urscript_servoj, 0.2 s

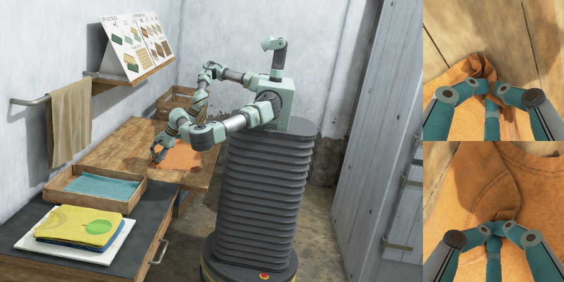R joints 97 26 -119 119 -147 78 74, 494 -94 836, 41 3 -91, -90 -16 -41, 0, tips 0 -5 147, 5 4 148, -10 6 147. L joints 68 49 -80 115 -157 95 47, 530 234 832, 41 0 -91, 90 15 40, 3, tips 0 5 147, 10 -7 146, -8 -7 147. Torso joints 329. Base. Camera 106 1920 1593, 9 -93 -35, -98 -14 11
servoj([1.6913, 0.4486, -2.0852, 2.0835, -2.5649, 1.3648, 1.2898]) # right
rq_move(255) # right
set_thumb([0.000, -0.005, 0.147]) # right
set_index([0.005, 0.004, 0.148]) # right
set_middle([-0.010, 0.006, 0.147]) # right
servoj([1.1898, 0.8540, -1.4035, 2.0051, -2.7373, 1.6635, 0.8215]) # left
rq_move(250) # left
set_thumb([0.000, 0.005, 0.147]) # left
set_index([0.010, -0.007, 0.146]) # left
set_middle([-0.008, -0.007, 0.147]) # left
set_torso([0.329])
set_base([0.000, 0.000, 0.0000])

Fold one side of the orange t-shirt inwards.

servoj([1.7045, 0.4494, -2.0763, 2.0727, -2.5394, 1.3610, 1.2700]) # right
rq_move(187) # right
set_thumb([0.000, 0.024, 0.127]) # right
set_index([-0.027, -0.016, 0.116]) # right
set_middle([0.022, -0.013, 0.118]) # right
servoj([1.1942, 0.8537, -1.4047, 2.0048, -2.7333, 1.6693, 0.8177]) # left
rq_move(195) # left
set_thumb([0.000, -0.022, 0.127]) # left
set_index([-0.021, 0.012, 0.120]) # left
set_middle([0.024, 0.014, 0.118]) # left
